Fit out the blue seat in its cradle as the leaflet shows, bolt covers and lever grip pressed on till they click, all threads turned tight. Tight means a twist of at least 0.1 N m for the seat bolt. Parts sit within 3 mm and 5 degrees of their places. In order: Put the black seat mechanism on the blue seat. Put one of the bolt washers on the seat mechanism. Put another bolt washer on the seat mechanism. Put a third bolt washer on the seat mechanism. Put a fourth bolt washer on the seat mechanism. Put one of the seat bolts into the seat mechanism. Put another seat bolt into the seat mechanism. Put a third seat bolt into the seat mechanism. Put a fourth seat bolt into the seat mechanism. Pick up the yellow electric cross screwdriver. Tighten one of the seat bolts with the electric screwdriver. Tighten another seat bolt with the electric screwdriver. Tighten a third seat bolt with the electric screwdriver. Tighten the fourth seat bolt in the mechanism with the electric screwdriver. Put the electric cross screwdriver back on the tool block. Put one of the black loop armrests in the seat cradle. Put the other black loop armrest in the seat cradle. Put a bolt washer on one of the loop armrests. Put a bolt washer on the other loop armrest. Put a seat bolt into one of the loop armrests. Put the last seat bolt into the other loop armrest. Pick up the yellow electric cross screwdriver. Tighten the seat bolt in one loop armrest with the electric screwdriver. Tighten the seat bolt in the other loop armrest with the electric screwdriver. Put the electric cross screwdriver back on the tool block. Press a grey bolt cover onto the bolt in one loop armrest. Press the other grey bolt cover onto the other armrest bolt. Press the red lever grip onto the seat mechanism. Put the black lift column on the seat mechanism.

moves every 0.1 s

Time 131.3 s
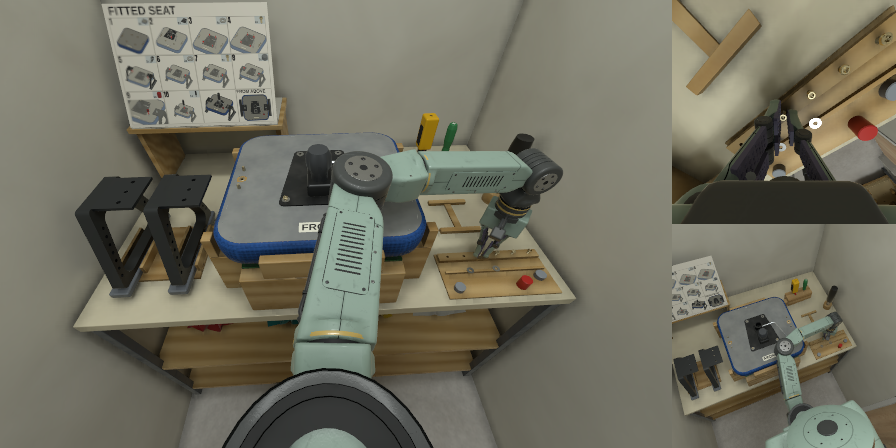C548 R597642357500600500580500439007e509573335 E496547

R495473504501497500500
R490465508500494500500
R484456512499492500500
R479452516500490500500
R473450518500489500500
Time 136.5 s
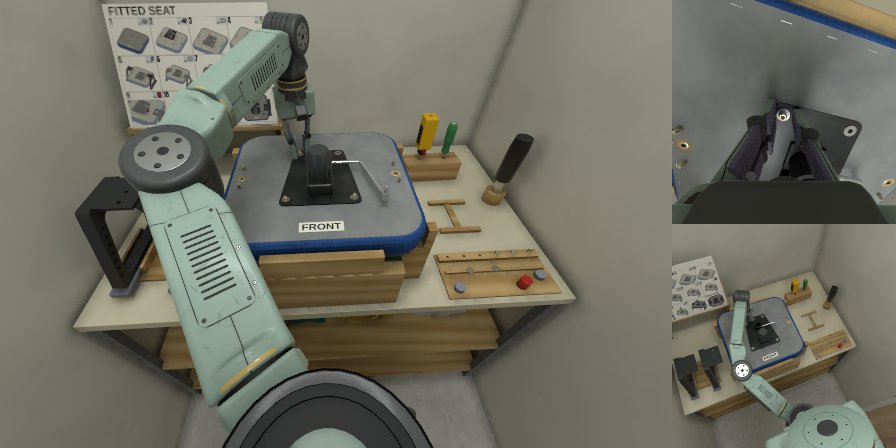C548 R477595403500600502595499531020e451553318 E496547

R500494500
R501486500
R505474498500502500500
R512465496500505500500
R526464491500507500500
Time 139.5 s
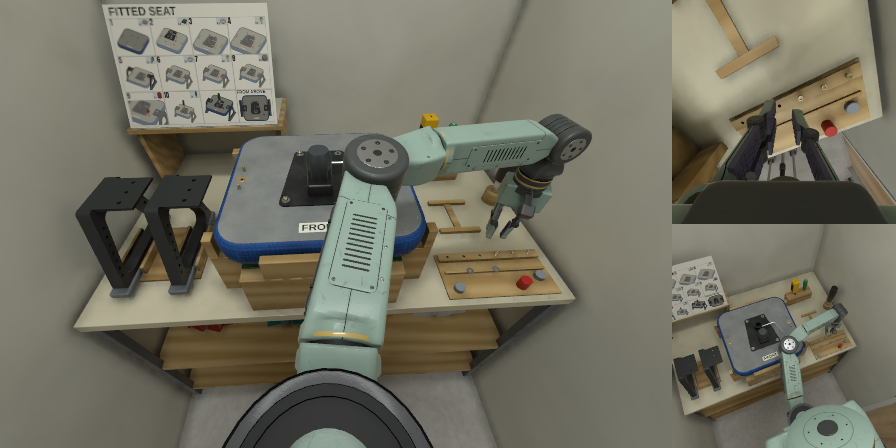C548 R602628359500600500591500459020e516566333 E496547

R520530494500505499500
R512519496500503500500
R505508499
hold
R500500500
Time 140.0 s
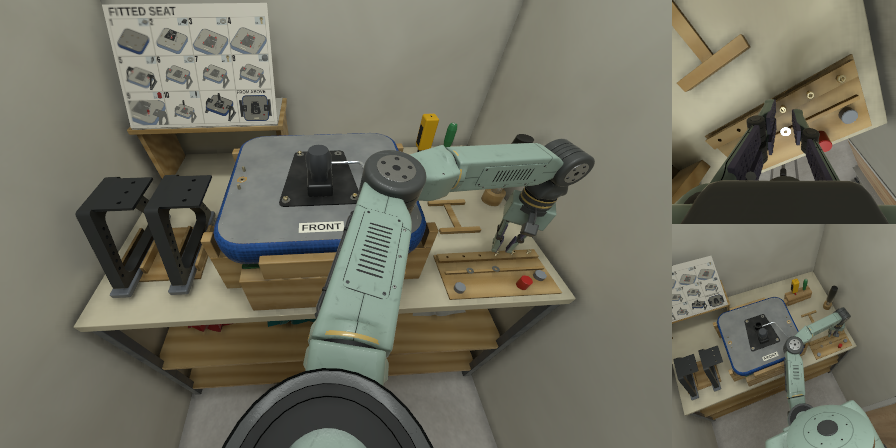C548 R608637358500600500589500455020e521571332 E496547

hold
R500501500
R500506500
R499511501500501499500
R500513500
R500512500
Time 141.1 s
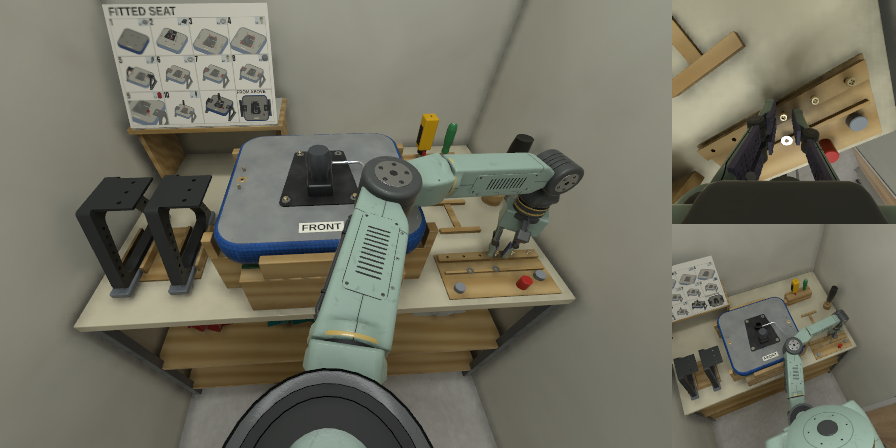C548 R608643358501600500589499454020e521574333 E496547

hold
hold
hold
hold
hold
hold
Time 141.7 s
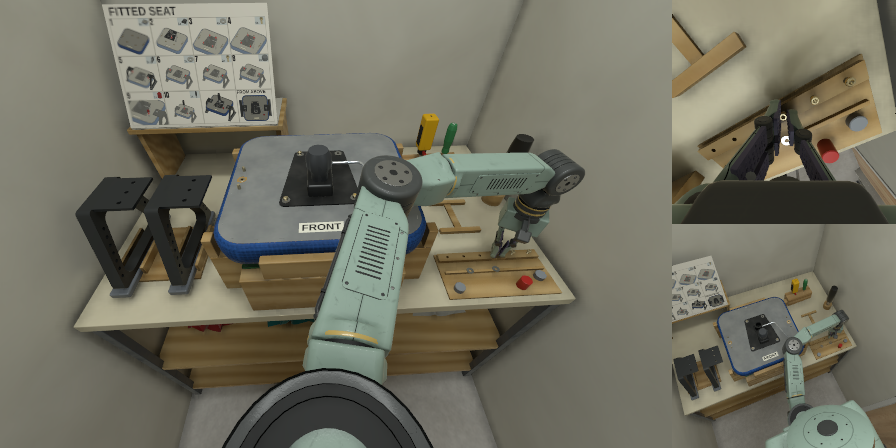C548 R608643358501600501589500454007e521574333 E496547

R500494500
R500487500
R496477502500499500500
R490471504499497500500
R481463509499495500500
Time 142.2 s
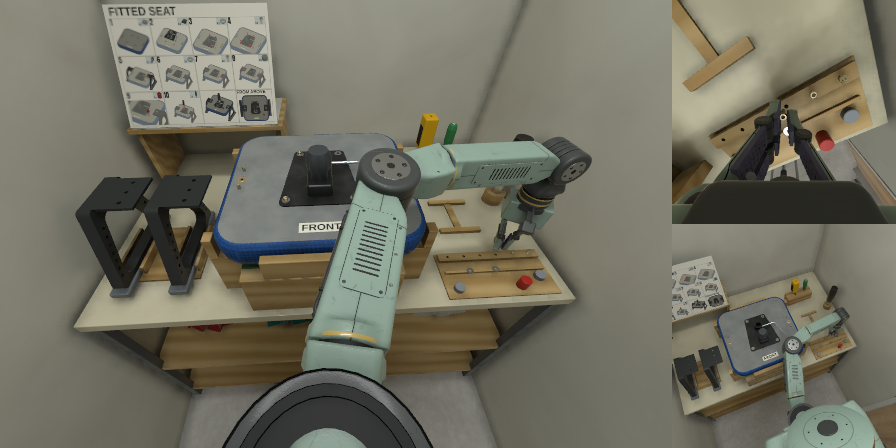C548 R606634358501600500590500456007e519570333 E496547

R473459512500494500500
R468457514500494500500
R464458516500494500500
R462459517499494501500
R461461518499494501500
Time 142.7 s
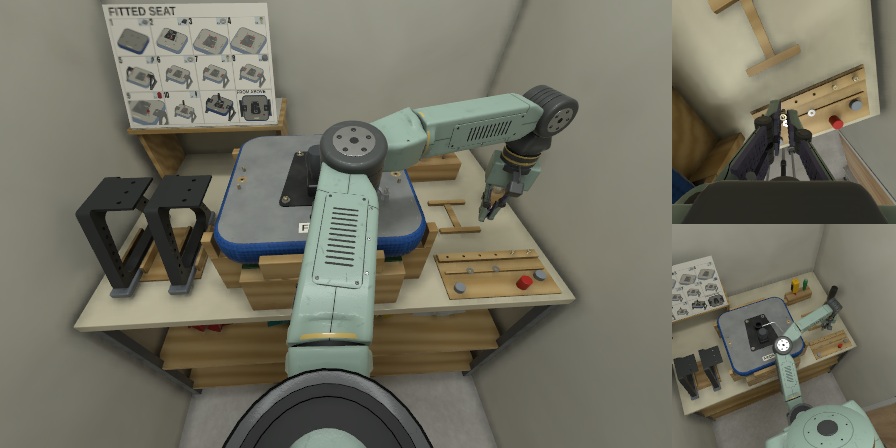C548 R589613366501600500594499465007e505559333 E496547

R460464518500494500500
R457466519500493500500
R456469519500493501500
R455470521500493501500e474483492
R454473521500494500500e474485492
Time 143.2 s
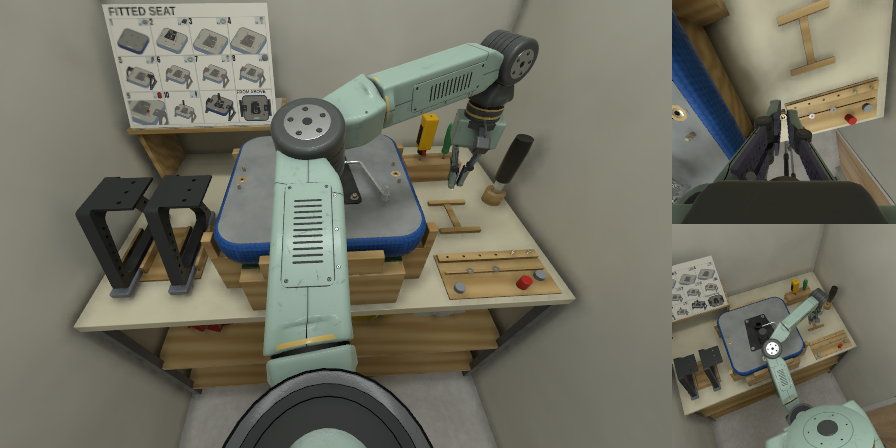C548 R570597375500600501597500476007e490550331 E496547

R454476522500494500500
R453479522499494500500
R450482522499493501500
R448486523500493501500
R449489523501494501500
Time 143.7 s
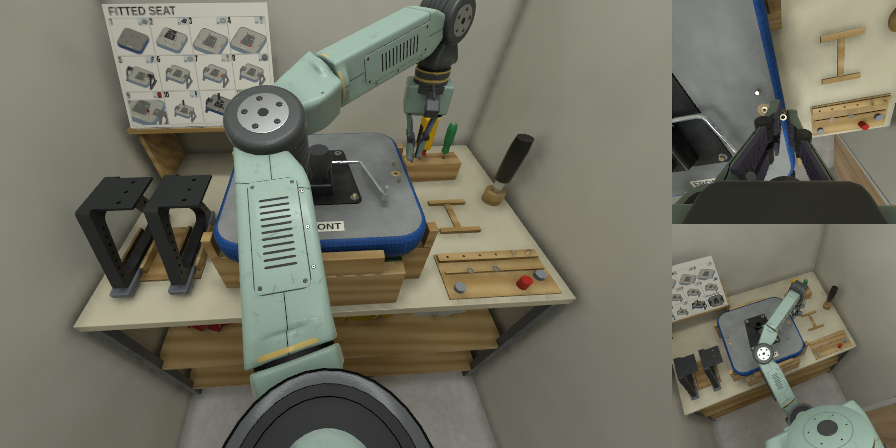C548 R543585387501600500599499488007e478546327 E496547

R448493524500494500500
R447496524500494500500
R448501523500494500500
R448504524500493501500
R452507522500494501500
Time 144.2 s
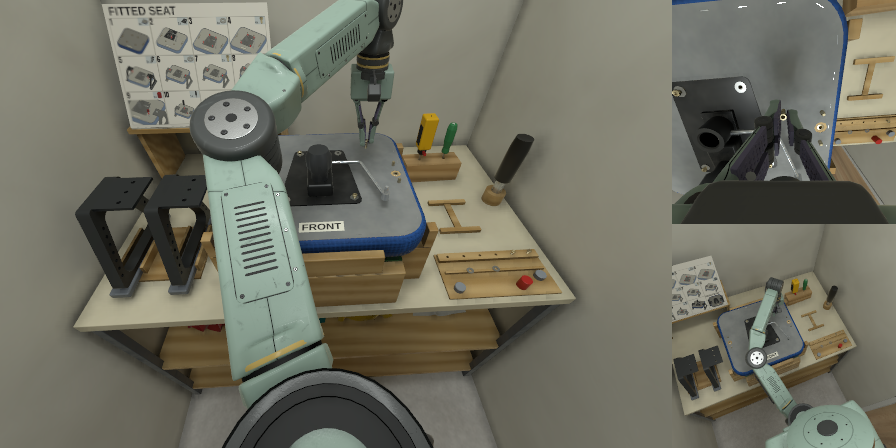C548 R516584399501600500600499499007e470547325 E496547

R458508520500495501500
R470507514501496500500
R480505509
R491503504
R497501501
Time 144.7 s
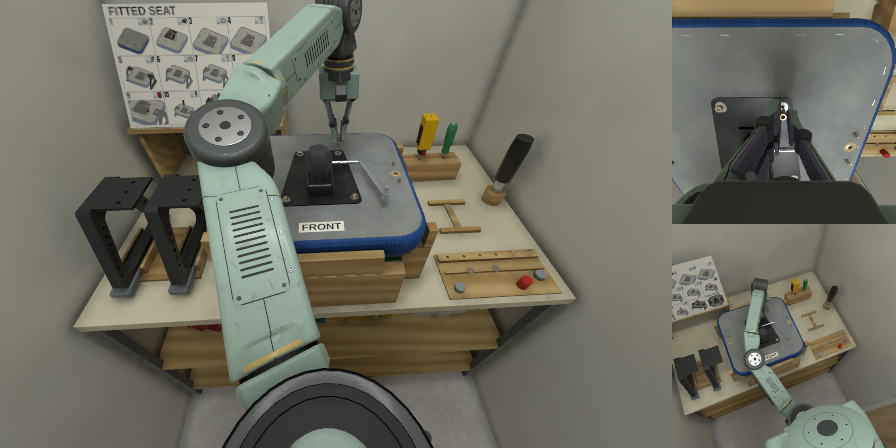C548 R502587405501600500600499505007e468549325 E496547

hold
hold
R501504499500500501500
R501508498500500502500
R501511498500500502500
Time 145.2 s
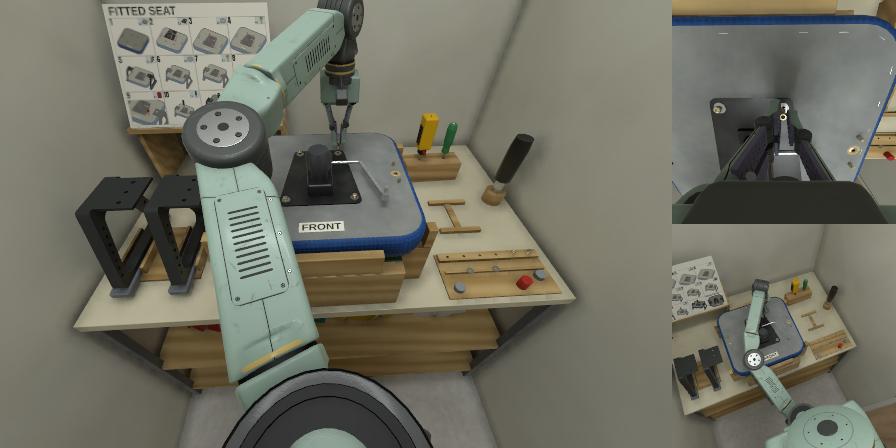C548 R502588405499600501600501505007e467549325 E496547

R500510498500499502500
R500509499
R500508500
R500507500
R500507500
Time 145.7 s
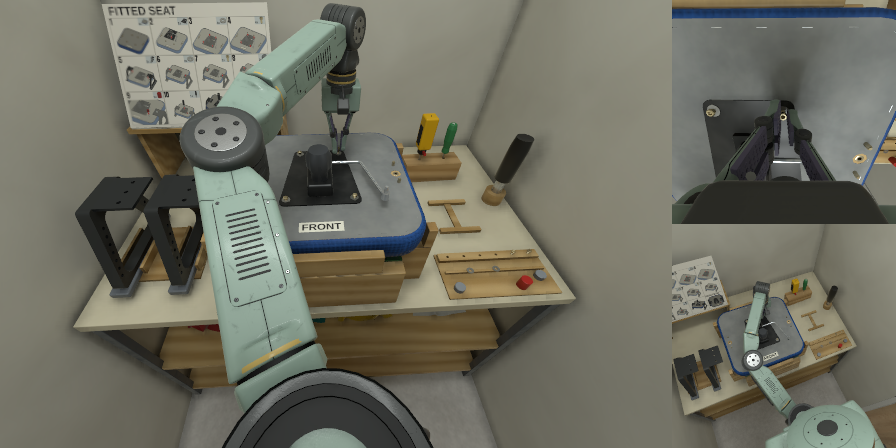C548 R502593405497600500600502505007e466551325 E496547

R500506500
R500506500
hold
hold
R500502500499500500513
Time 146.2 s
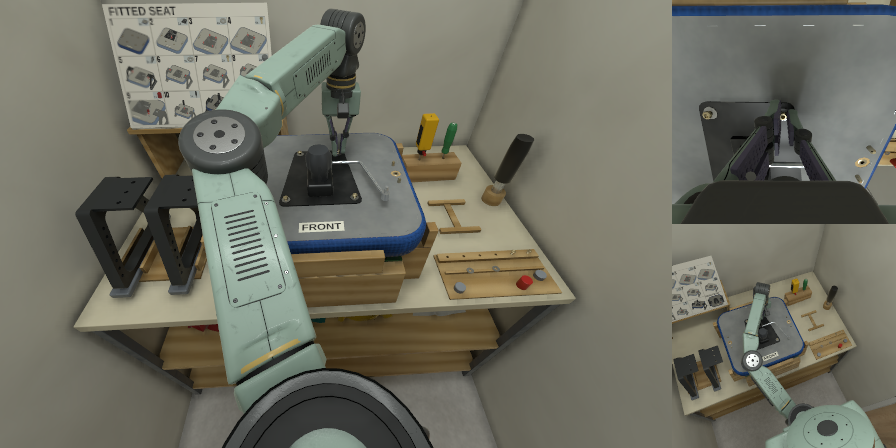C548 R502595405497600501600502506007e465552325 E496547

hold
hold
R499502500500500500500
hold
hold
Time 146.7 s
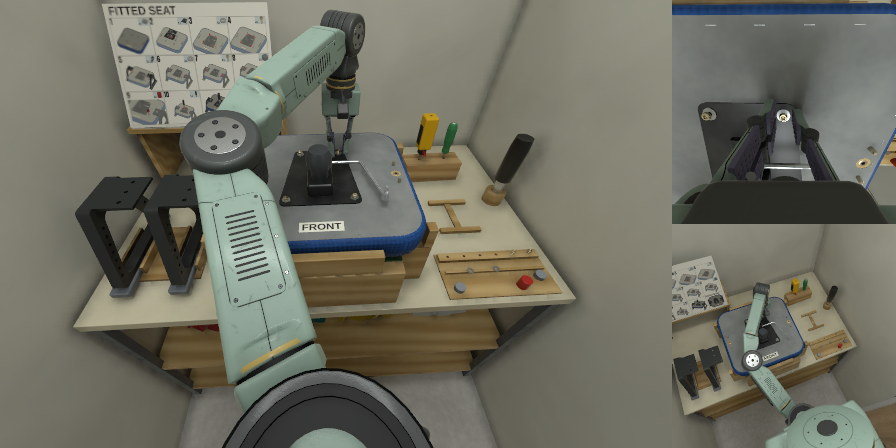C548 R502595405498600500600502505021e465552325 E496547

R500498500
R500494500
R502488500501500500540
R512484503503500500540
R525484507506500500540
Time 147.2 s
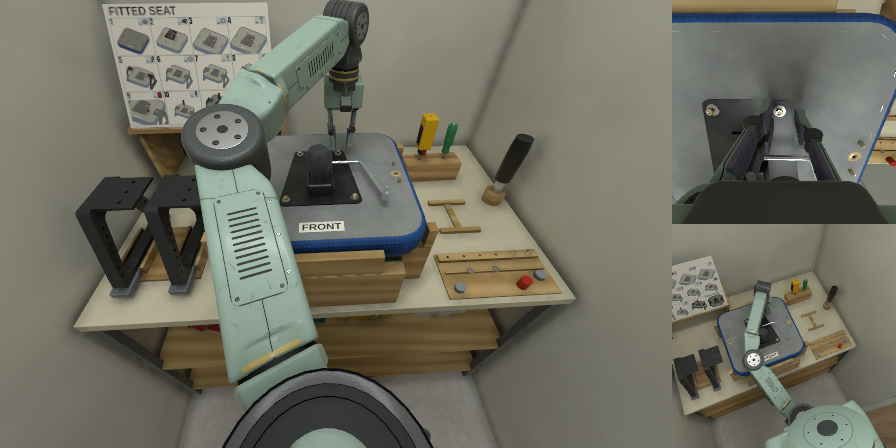C548 R505590406498600503600502506031e466550325 E496547

R540489511510499501540
R549493513512499501535
R553496514513499500500
R554498514513499500500
R554499514513499500500
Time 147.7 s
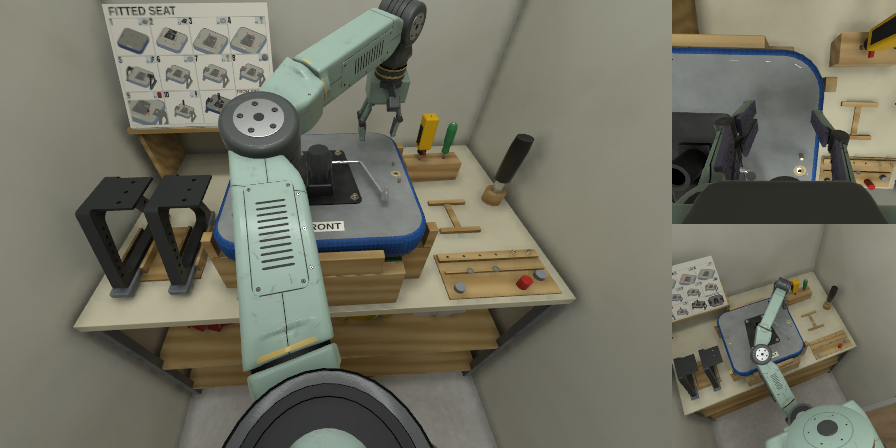C548 R527588412497598521600502508070e477547327 E496547

R554499514514499500500
R548499513513499500500
R544499512511499500500
R531500509508499500500
R520500505505500500500
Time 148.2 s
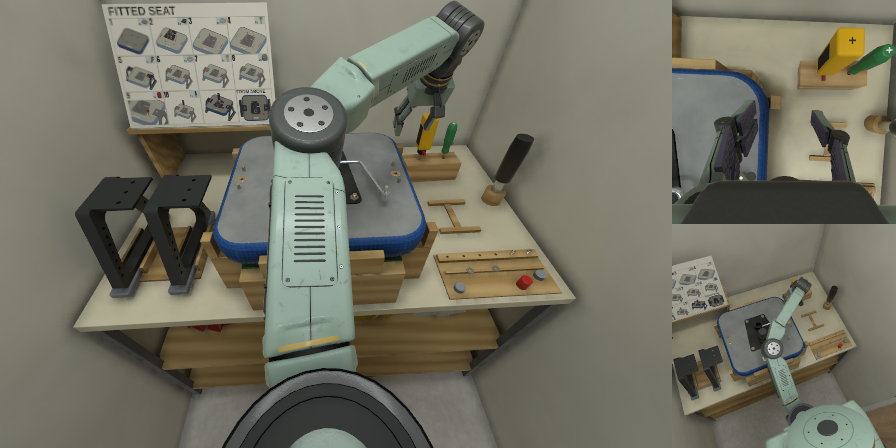C548 R552587418495591541600501510070e491547330 E496547

R509500502
hold
hold
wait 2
B501499500
B505494500
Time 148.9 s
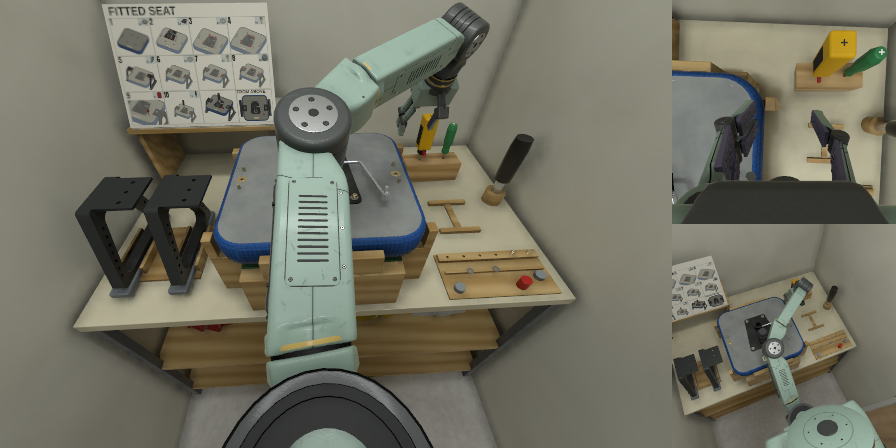C548 R553587418496591542600500509070e492547330 E496547

B513486500
B523476500
B531468500
B534464500
B534465500
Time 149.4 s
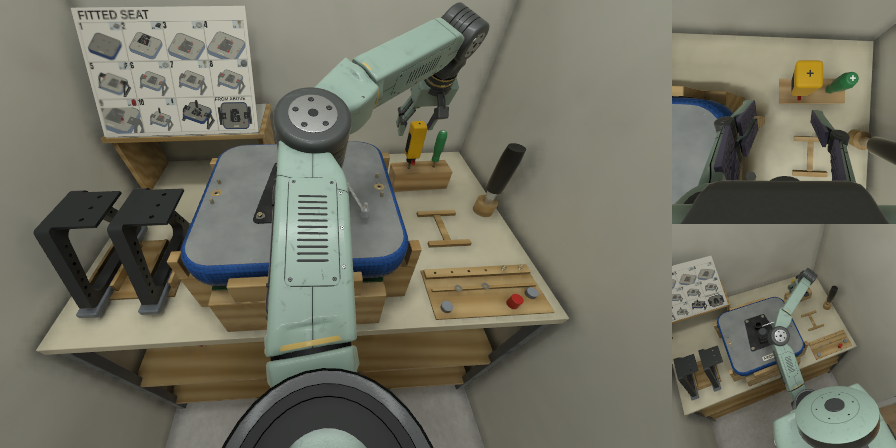C548 R553587418496591542600500509070e490547328 E496547

B529470500
B522477500
B512487500
hold
hold
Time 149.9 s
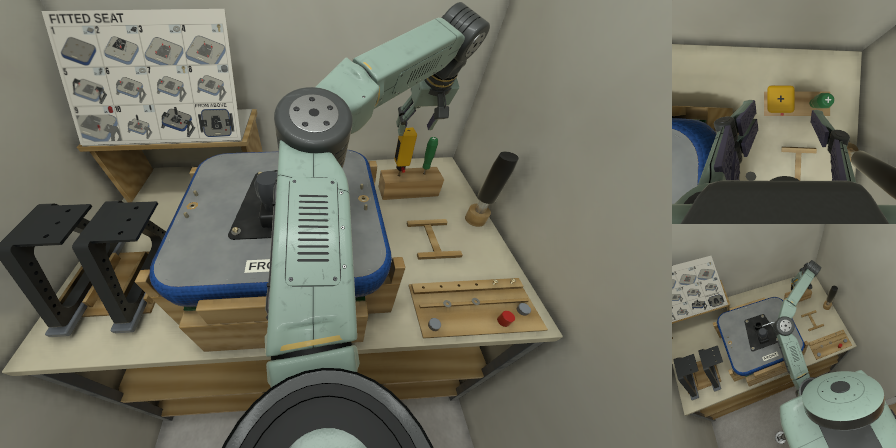C548 R553587418496591541600500509070e493547330 E496547

hold
hold
hold
hold
R500504502
R499510505
